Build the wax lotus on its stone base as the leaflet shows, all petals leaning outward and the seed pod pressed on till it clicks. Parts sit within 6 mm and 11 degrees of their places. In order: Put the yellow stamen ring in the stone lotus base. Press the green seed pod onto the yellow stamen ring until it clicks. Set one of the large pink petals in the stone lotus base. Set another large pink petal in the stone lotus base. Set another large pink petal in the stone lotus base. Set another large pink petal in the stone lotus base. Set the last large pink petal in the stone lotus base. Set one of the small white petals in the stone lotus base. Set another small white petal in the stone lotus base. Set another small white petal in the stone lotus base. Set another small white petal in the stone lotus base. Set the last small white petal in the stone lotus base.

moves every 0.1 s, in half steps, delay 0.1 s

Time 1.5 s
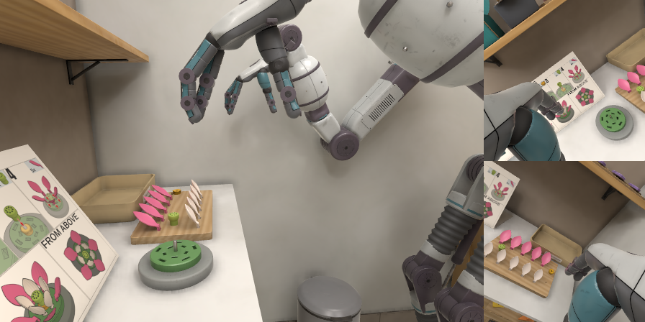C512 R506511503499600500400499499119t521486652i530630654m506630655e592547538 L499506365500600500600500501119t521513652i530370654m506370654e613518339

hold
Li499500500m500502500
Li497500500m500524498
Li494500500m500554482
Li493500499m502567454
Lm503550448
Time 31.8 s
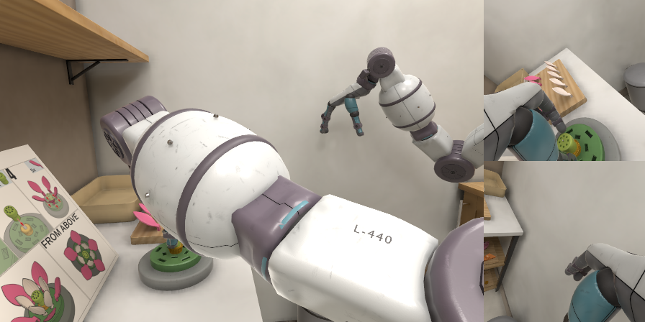C512 R586532521500600500434500575119t521486652i530630654m506630655e683561506 L463568394500600501509501400022t521472653i522412654m509445593e541538292

L496444509t500507500i499493500
L487432528496506505500e461452513
L480440545493514510500e449446529
L471454553489520514500e449462552
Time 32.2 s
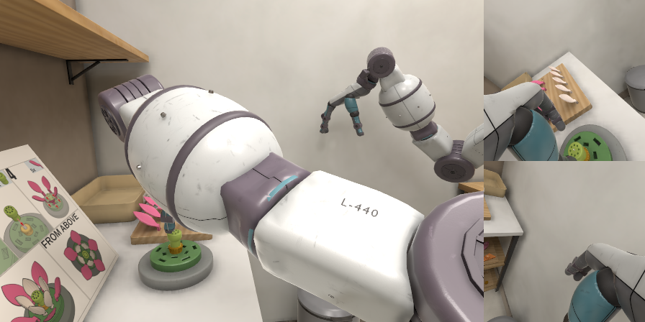C512 R586532521500600500434499575119t521486652i530630654m506630655e683561506 L460557398497600499506500400032t521478653i521406654m509445593e533529296

L468480561487524521500e460502578
L467496565487528525500e469530596
L465506574485534531500e472528599
L460512585483540537500e471512593
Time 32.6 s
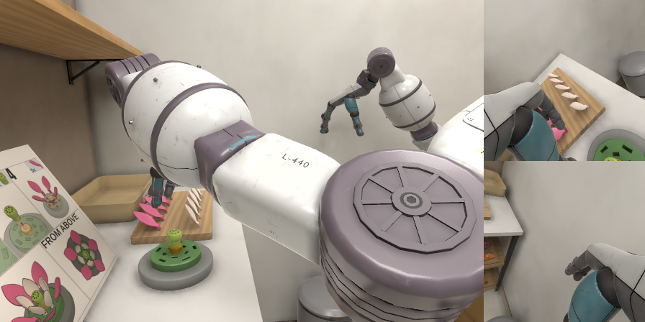C512 R586532521500600500434500575119t521486652i530630654m506630655e683561506 L454552409483598493490491401033t521479653i521405654m509445593e527531310

L457522585485538537500
L457532578490532530500
L465538554496520519500
L477542525
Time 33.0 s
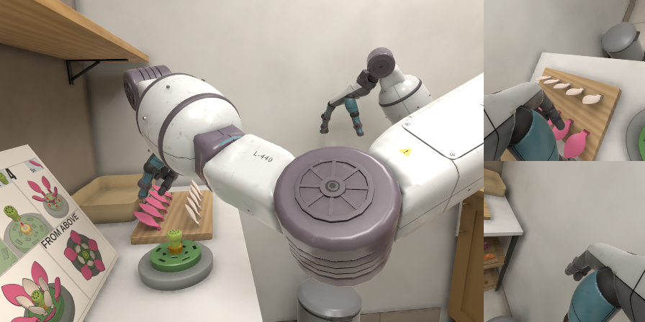C512 R586532521500600500434500575119t521486652i530630654m506630655e683561506 L443557429456590491466475410033t521479653i521405654m509445593e522533331

L488532506
hold
hold
hold
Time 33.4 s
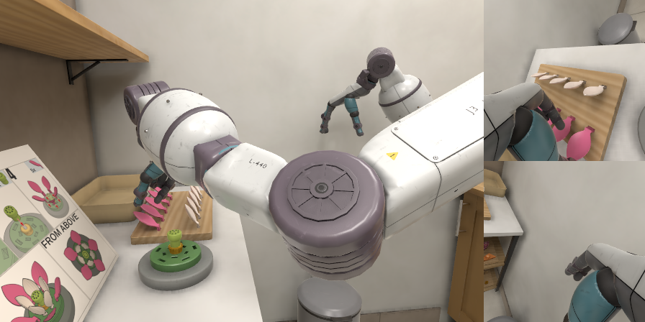C512 R586532521500600500434500575119t521486652i530630654m506630655e683561506 L440562430455589492465474410033t521479653i521405654m509445593e522535332

L498528499496508502500
L497552498493514502500
L491558498
L487546498
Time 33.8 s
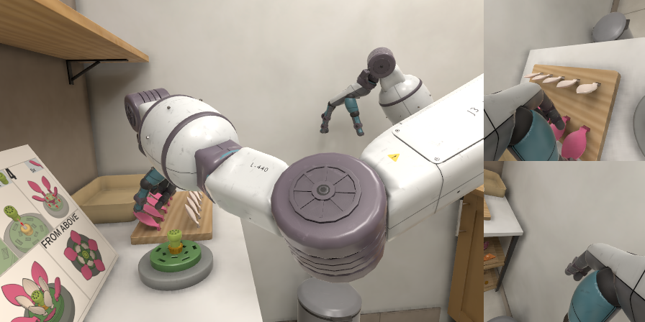C512 R586532521499600500434500575119t521486652i530630654m506630655e683561506 L440568430453588492461471413033t521479653i521405654m509445593e523536332

L491528498500500500500
hold
hold
hold
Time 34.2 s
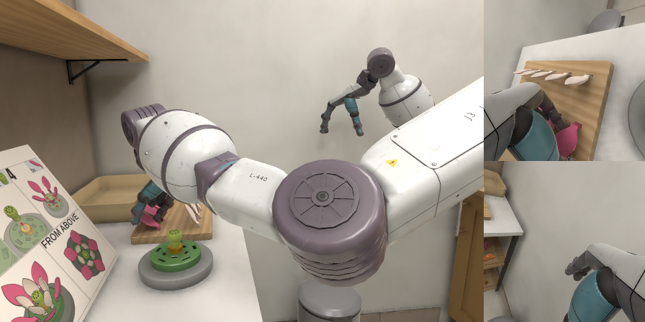C512 R586532521500600500434500575119t521486652i530630654m506630655e683561506 L438574430453588492460471413033t521479653i521405654m509445593e523537333

Lt500498500i500501500
Lt500494500i500505500
hold
hold
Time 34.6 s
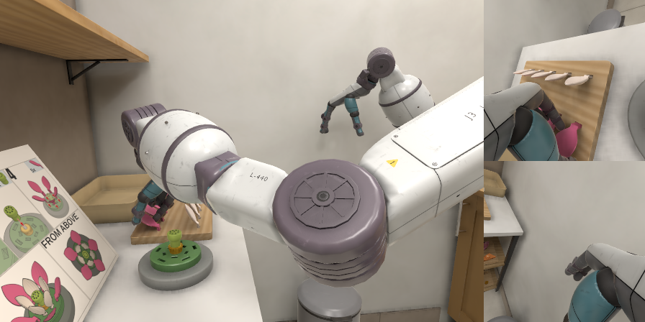C512 R586532521500600500434500575119t521486652i530630654m506630655e683561506 L438574430453588492460471413029t521475653i522408655m509445593e523537333

Lt500499500i500502500
Lt500495499i501506499m500500498
Lt501491498i502511498m500501496
Lt501490498i502512498
L500498500t500489498m500500496
L500492500m500500496
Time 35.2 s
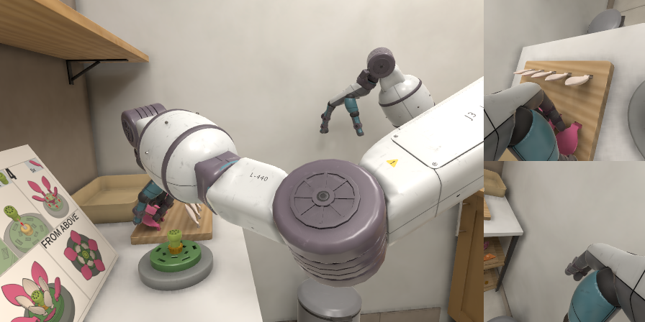C512 R586532521500600500434500575119t521486652i530630654m506630655e683561506 L438574430453588492460471413025t522473653i522409654m509446590e523537333

L498484499m500500496
L498476499t501490499m500500496
L498474499
L499484502m500500496
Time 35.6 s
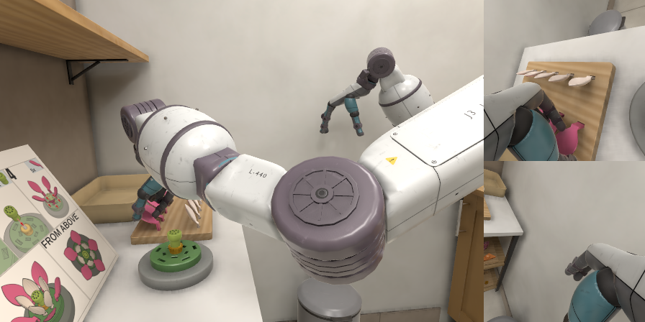C512 R586532521500600500434500575119t521486652i530630654m506630655e683561506 L438571430453588492460471413025t521473653i522409654m509446585e523536333

hold
L500500500t501489498m500500496
hold
L503496500
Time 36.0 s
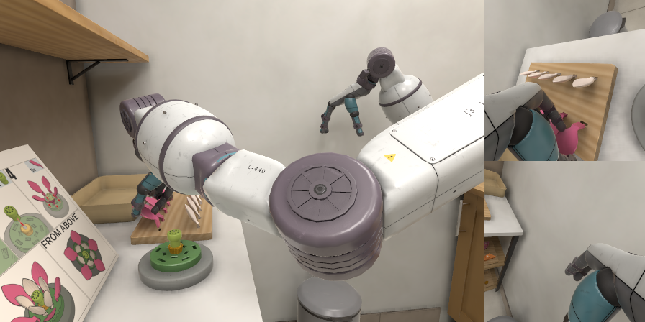C512 R586532521500600500434500575119t521486652i530630654m506630655e683561506 L438569430453588492460471413025t521473653i522410654m509446581e522535333

L514478498500498500500m500498499
L524456491500494500500
L531446461500478503500
L532450429498460506500
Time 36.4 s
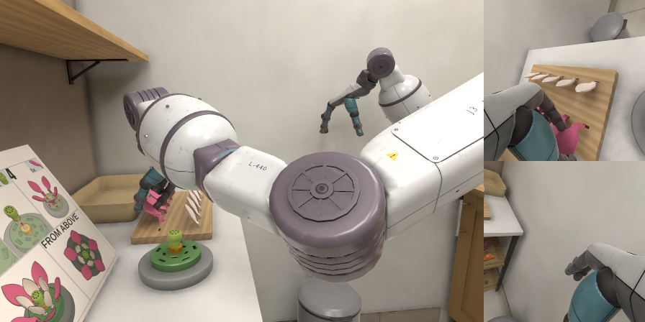C512 R586532521500600500434500575119t521486652i530630654m506630655e683561506 L441563428453588490464471412026t521473653i522410654m509444579e523534327

L532458412497446508500
L529464410497438508500
L526468410495434506500
L525470412494434505500e516478442
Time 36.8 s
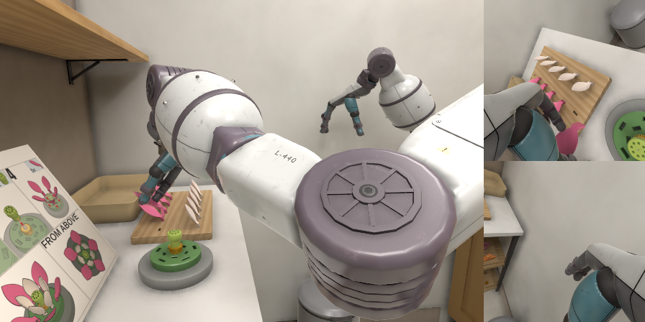C512 R586532521499600500434499575119t521486652i530630654m506630655e683561506 L447554410455585472499468405026t521473653i522410654m509444579e526530312

L525482409494438505500e516480447
L523498408494444505500e520482445
L519530420493462502500
L513556442496478499500
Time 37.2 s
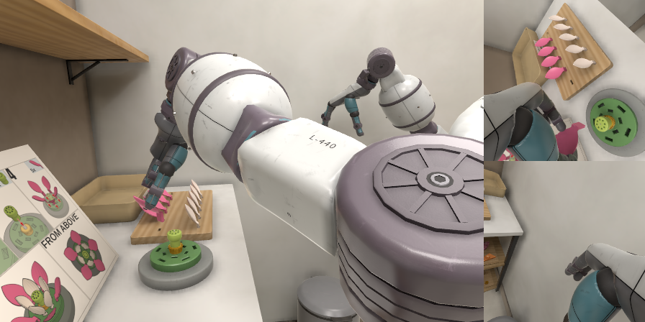C512 R586532521499600500434500575119t521486652i530630654m506630655e683561505 L453550390469582451543466416026t521473653i522410654m509444579e530525298

L508564469t502489498
L503552490
L501530498
hold
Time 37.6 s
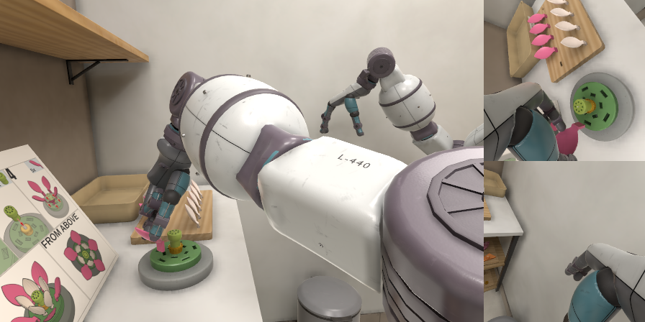C512 R586532521499600500434500575119t521486652i530630654m506630655e683561505 L456562381474581447551465422026t522473653i522410654m509444579e534527292

hold
hold
L499506502
L499510502498502499500
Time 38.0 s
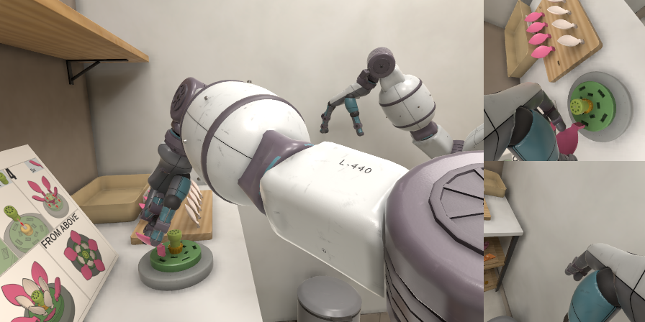C512 R586532521500600500434500575119t521486652i530630654m506630655e683561505 L456564381474581447551464422026t522473653i522410654m509444579e535527292

L500510500
L500506500
L500506500
L500506500
